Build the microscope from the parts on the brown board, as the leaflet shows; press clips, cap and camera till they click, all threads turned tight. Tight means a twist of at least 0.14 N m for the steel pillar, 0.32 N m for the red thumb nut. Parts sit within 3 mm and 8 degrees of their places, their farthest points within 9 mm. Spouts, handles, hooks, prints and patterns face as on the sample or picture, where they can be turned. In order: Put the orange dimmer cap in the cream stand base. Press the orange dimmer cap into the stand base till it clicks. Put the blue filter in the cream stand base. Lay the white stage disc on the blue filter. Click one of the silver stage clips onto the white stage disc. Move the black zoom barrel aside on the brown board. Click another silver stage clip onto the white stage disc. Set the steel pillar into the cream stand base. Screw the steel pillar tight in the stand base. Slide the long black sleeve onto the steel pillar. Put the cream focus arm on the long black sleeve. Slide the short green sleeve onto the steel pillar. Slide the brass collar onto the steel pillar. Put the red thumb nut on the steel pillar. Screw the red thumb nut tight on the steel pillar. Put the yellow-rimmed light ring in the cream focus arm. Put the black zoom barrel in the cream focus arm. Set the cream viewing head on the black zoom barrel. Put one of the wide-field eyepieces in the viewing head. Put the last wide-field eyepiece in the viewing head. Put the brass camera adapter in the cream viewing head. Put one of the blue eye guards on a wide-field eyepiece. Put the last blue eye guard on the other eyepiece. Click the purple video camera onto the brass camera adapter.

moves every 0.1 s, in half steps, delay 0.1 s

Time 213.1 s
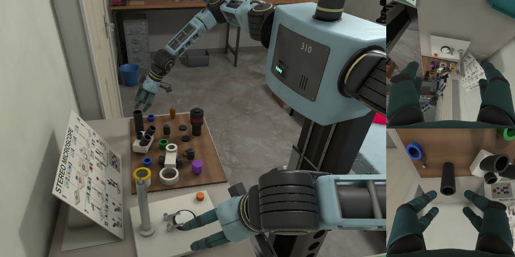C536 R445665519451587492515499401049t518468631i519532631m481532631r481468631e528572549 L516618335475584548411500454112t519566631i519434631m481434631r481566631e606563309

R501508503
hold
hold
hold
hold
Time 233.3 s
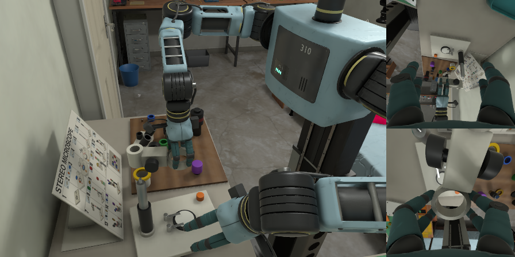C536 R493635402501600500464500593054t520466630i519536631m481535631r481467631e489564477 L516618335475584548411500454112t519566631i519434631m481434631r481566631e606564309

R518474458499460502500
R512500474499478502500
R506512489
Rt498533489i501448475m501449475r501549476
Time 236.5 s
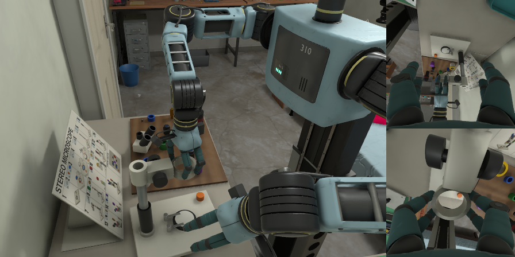C536 R495638395498600500449499586054t519466630i519536631m481535631r481467631e491566470 L516618335475584549411500454112t519566631i519434631m481434631r481566631e606564309

R503510503i502448475m502449475r502549476
R501510503i502448475m502449475r502549476
R501510503i502448475m502449475r502549476
R501510503i502448475m502449475r502549476
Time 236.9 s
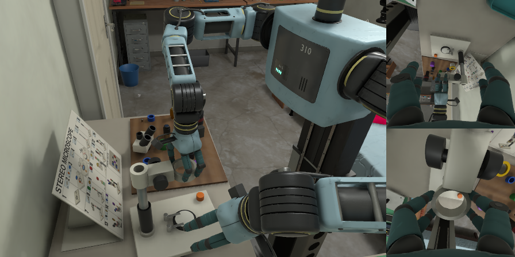C536 R496641395498600500449499586054t519466630i519536631m481535631r481467631e491567470 L516618335475584549411500454112t519566631i519434631m481434631r481566631e606564309

R501506503i502448475m502449475r502549476
Ri502448475m502449475r502549476
R502498505i502448475m502449475r502549476
Ri502448475m502449475r502549476
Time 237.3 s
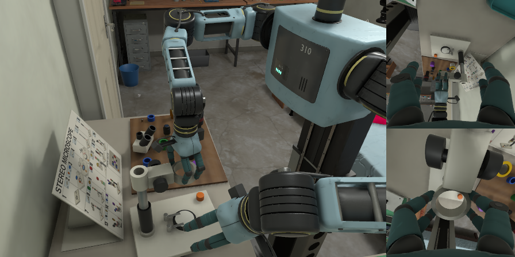C536 R495643395498600500449499586054t519466630i519536631m481535631r481467631e491568470 L516618335475584549411500454112t519566631i519434631m481434631r481566631e606564309

Ri502448475m502449475r502549476
R501496503i502448475m502449474r502549475
R501500503i502448475m502449474r502549475
R501520503499500504500i502448475m502449475r502549476
R503542503i502448475m502449475r502548476
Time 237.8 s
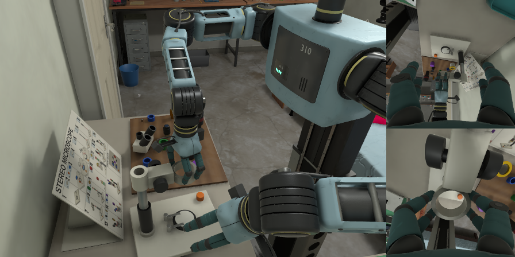C536 R495643395498600500448499586054t519466630i519536631m481535631r481467631e491568470 L516618335475584549411500454112t519566631i519434631m481434631r481566631e606564309

R503566503i502448475m502449475r502548476
R501576503i502448475m502449475r502548476
R501574503i502448475m502449475r502549476
R501566503i502448475m502449475r502548476
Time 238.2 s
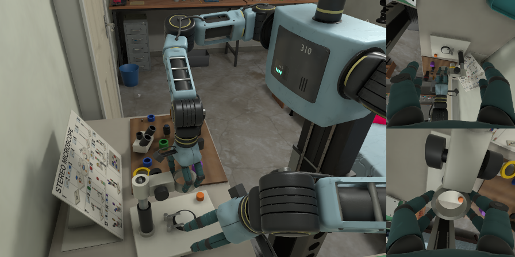C536 R495654395497600500448499586054t519466630i519536631m481535631r481467631e491575468 L516618335475584549411500454112t519566631i519434631m481434631r481566631e606564309

R501548503i502448475m502449475r502548476
R503532503i502448475m502449475r502548476
R503516503i502448475m502449475r502548476
Ri502448475m502449475r502548476
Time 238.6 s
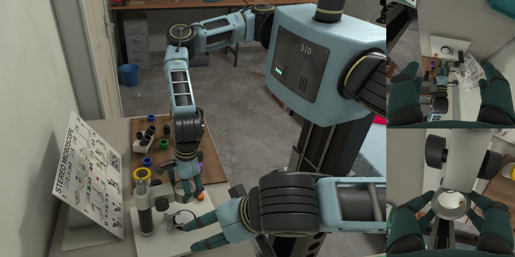C536 R496663395497600500448499586054t519466630i519536631m481535631r481467631e492579466 L516618335475584549411500454112t519566631i519434631m481434631r481566631e606564309

R501498503i502448475m502449475r502548476
Ri502448475m502449475r502548476
Ri502448475m502449475r502548476
Ri502448475m502449475r502548476
Ri502448475m502449475r502548476
Ri502448475m502449475r502548476
Ri502448475m502449475r502548476
R501494503i502448475m502449475r502548476
Ri502448475m502449475r502548476
Ri502448475m502449475r502548476
Ri502448475m502449475r502548476
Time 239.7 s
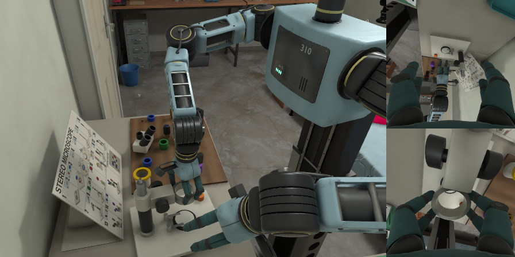C536 R495664395497600499448499586055t519466630i519536631m481535631r481467631e492579467 L516618335475584549411500454112t519566631i519434631m481434631r481566631e606564309

Ri502448475m502449475r502548476
Rt499532491i502450477m502451477r502547478
R502498501498500499500t500516497i501473493m501474493r501525493
R504496501t500499500i500501500m500501500r500499500
Rt500498500i500502500m500502500r500498500
R501494503t500496500i500504500m500504500r500496500
R501486503t500492500i500508500m500508500r500491500
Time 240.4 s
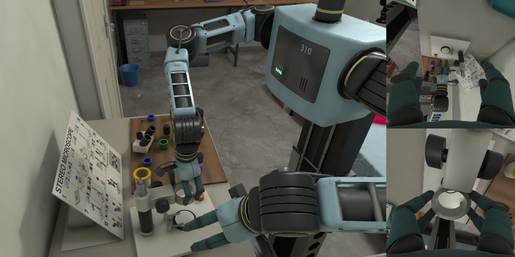C536 R496663395498600499448500586060t519463630i519539631m481538631r481464631e492579467 L516618335475584549411500454112t519566631i519434631m481434631r481566631e606564309

R500472504t499491500i500508500m500508500r500490500
R500464504t500495500i500504500m500505500r500493500
R500462504i500500499r500497500e497476503
R501470503i500498500
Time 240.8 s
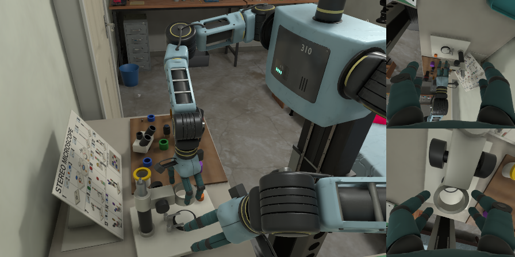C536 R496659395497600499448500586074t519455631i519546631m481544631r481456631e492576468 L516618335475584549411500454112t519566631i519434631m481434631r481566631e606564309

Rr500501500
hold
hold
R500494504t500502500i500499500m500498500r500502500
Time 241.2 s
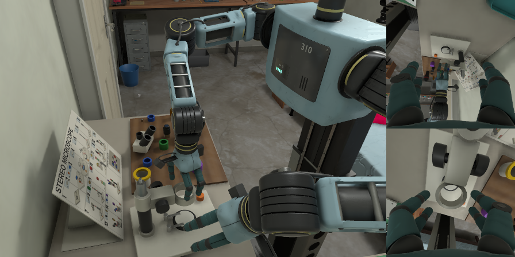C536 R496656395497600499448500586073t519455631i519544631m481544631r481456631e491574468 L516618335475584549411500454112t519566631i519434631m481434631r481566631e606563309

R499476508500502500500t500513500i500488500m500488500r500513500
R497456518500506500500
R489446547500512500500t500513500i500488500m500488500r500512500
R481448580501518498500t500501500i500499500m500498500r500502500
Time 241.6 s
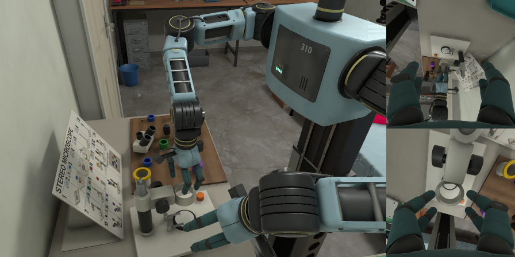C536 R495651398497600499451500587050t519468631i519533631m481534631r481467631e490571471 L516618335475584549411500454112t519566631i519434631m481434631r481566631e606563309

R472470609501522498500t500510498i500485497m500485497r500515497
R468496625501522498500t500504500i500495500m500495500r500505500
R468522631501524498500i500496500m500496500
R469536629501524498500t500511498i500483496m500483496r500517496
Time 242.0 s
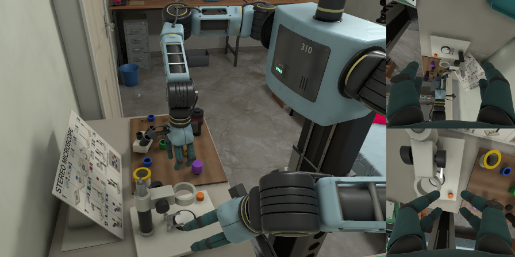C536 R490648417498600499462501593037t519474630i519526631m481526630r481474630e488568490 L516618335475584549411500454112t519566631i519434631m481434631r481566631e606563309

R470546627503524499500t500500501i500500501m500500501r500499501e514510606
R470548626503522499500i500503501m500503501e519506597
R470550626503522499500
R468550625501522498500
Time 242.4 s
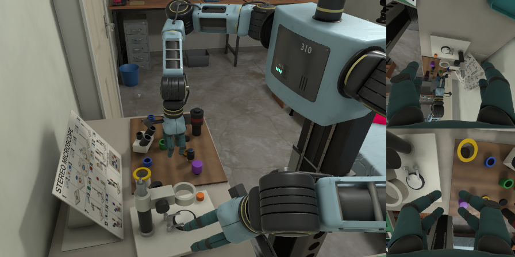C536 R484656438498600499475500597034t519474631i519525631m481525631r481475631e491570508 L516618335475584549411500454112t519566631i519434631m481434631r481566631e606564309

R468550625501524498500
R468550625501524498500
R469550623502524501500
R469552623502522501500
